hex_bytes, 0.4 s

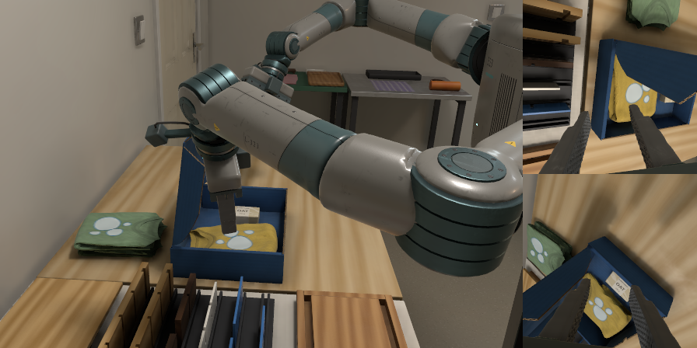R -24 386 1192, -33 82 -48, 82 49 28, 53. L -50 382 773, 4 88 48, -20 -46 86, 53. Base. Camera 557, 1 37 93, 100 -3 0

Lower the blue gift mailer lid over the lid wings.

9185BC6D568572060A9589D29006648068085F8953800800800
